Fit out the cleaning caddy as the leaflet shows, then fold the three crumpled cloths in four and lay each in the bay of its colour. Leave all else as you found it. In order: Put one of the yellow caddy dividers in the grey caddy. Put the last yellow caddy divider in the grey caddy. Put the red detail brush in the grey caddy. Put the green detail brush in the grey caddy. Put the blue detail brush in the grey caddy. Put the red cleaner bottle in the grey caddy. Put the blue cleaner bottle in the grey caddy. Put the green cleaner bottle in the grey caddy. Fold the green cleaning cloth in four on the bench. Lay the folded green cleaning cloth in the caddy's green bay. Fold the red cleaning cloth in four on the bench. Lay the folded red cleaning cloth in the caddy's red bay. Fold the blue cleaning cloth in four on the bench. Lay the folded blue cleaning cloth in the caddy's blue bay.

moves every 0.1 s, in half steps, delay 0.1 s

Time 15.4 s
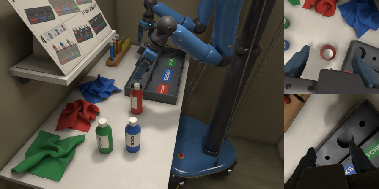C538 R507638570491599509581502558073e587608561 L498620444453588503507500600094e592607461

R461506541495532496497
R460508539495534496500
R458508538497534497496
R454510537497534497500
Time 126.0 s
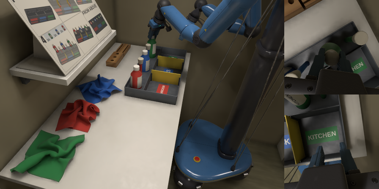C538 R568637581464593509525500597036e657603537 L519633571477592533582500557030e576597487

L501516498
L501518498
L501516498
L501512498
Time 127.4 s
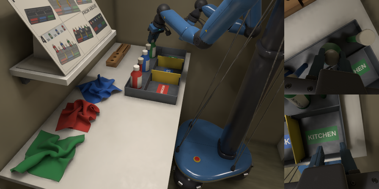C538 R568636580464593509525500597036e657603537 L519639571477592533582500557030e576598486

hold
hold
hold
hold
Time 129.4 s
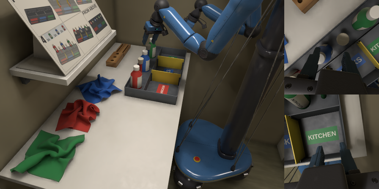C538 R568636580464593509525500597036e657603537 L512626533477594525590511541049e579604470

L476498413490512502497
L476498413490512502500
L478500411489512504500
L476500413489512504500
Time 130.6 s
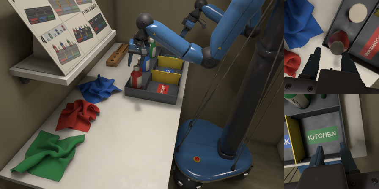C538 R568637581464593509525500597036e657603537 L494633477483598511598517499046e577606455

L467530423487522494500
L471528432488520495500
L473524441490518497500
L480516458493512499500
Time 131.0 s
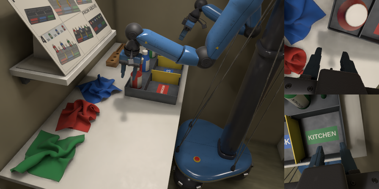C538 R568636580464593509525500597036e657603537 L487640461489599505598512481043e571604452

L489508475494508501500
L496504489
hold
L500500500500500500500
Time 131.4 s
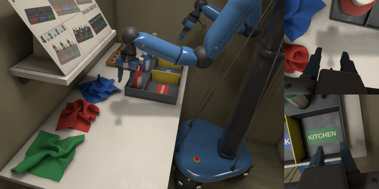C538 R568636580464593509525500597036e657603537 L485642456489599502596511476043e568603451

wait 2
L500498500 B500504500
B501511500
B502519500
B504526500
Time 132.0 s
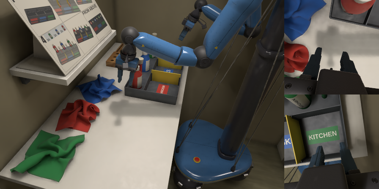C538 R568637579464593509525501597036e656603535 L484641455489599502596511476043e568603449

B505533500
B506540500
B506546500
B507551500
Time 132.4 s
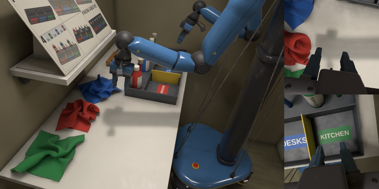C538 R562637566464593509525500597036e651603522 L479642441489599502596511476043e562603436

B508555500
B509558500
B509561501
B509563501
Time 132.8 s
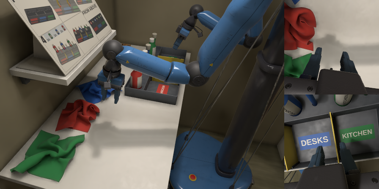C538 R553636543464593509525500597036e642603500 L470642419489599502596511476043e553603413

B509564500
B509563500
B509562500
B509560500
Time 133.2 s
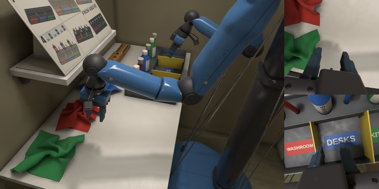C538 R542636517464593509525500597036e631603474 L459642392489599503596511476043e542603387

B508557500
B507553500
B507548500
B506542500
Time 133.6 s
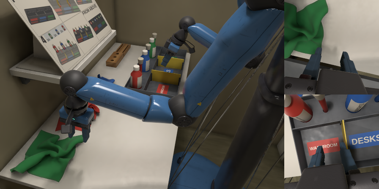C538 R532636493464593509525500597036e621603450 L449642368489599503596511476043e533603363

B505536501
B504530501
B503522500
B502515500
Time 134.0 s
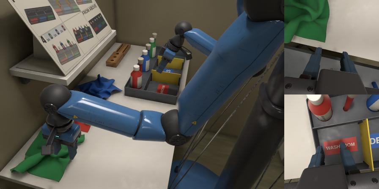C538 R526636477464593509525500597036e615603435 L443642352489599503596511476043e527603348

hold
hold
hold
hold
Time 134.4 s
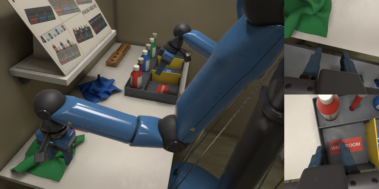C538 R524636474464593509525500597036e613603431 L441642349489599503596511476043e525603344

hold
hold
hold
hold
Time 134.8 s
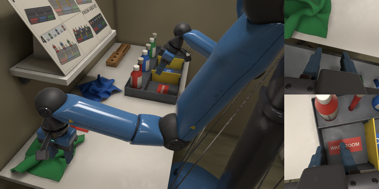C538 R525636474464593509525500597036e613603431 L442642349489599502596511476043e525603345

hold
L497506503
L492518504500500497497
L482532506498500496500
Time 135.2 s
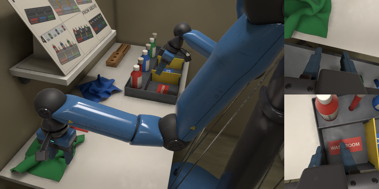C538 R525637474464593509525500597036e613603431 L441642349489599502596511476043e525603344

L474546507498500496500
L468558510499500494500
L464564512498500493500
L464564512498500493500
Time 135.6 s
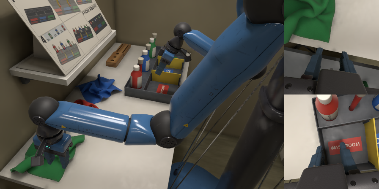C538 R525636474464593509525500597036e613603431 L436652351494600502597507476040e519600345

L466562513498500493500
L471556510
L479548506500500497500
L489538504
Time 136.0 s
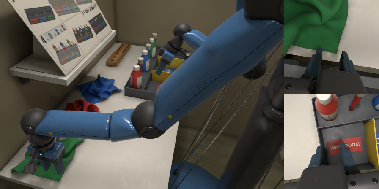C538 R525637474464593509525500597036e613603431 L429666354499600500597501476040e508594347

L492528504
L496522502
L499518502
L500514500
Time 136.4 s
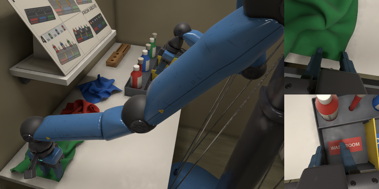C538 R525636474464593509525500597036e613603431 L427673354500600500597500476040e503590348

L500508500
L498504499
hold
hold
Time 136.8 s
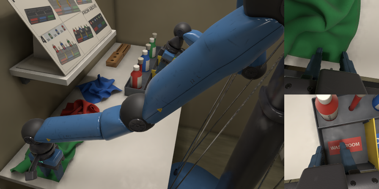C538 R525636474464593509525500597036e613603431 L426675354500600500597500476040e502589348

hold
L500502500500500500493
hold
hold
L501502498498500499504
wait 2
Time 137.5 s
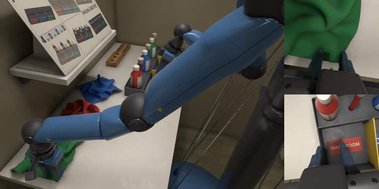C538 R525636474464593509525500597036e613603431 L426675354500600500597500476033e501589348

L503502500500500500496
hold
L502502501501500498495
hold
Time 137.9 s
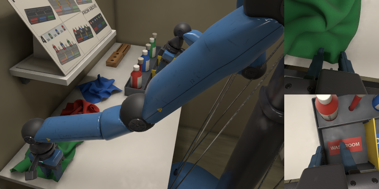C538 R525636474464593509525500597036e613603431 L426675354500600499597500476034e502589348

L501502498500500500504
hold
hold
hold
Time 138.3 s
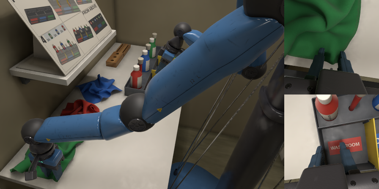C538 R525636474464593509525500597036e613603431 L426675354500600500597500476028e501589348

L502502501500500500496
hold
hold
L501502498501500498494
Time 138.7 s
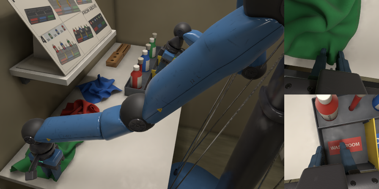C538 R525636474464593509525500597036e613603431 L426675354499600500597501476024e502589348

hold
hold
hold
L503502500498500499496
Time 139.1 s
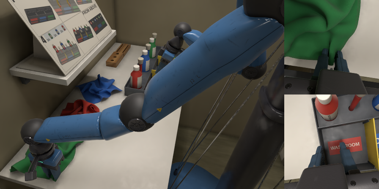C538 R525636474464593509525500597036e613603431 L426675354500600500597500476018e501589348

hold
L500502500500500500500
L500502500500500500493
L501502498500500500493
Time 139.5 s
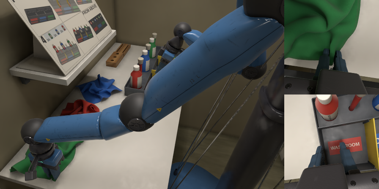C538 R525636474464593509525500597036e613603431 L426675354500600500597500476010e501589348

L503502500500500500495
L503502500500500500495
hold
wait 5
R498500496500498500500 L503500500
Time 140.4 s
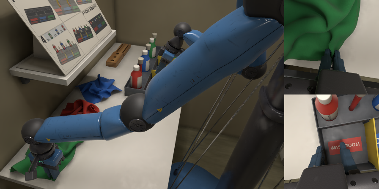C538 R525636474464593509525500597036e613603431 L426675354500600500597500476008e502589348

R496500492501496498503 L506498499
R494500485503492497500 L508492499
R492500478503490497500 L510486500
R490500471504486495500 L516482500
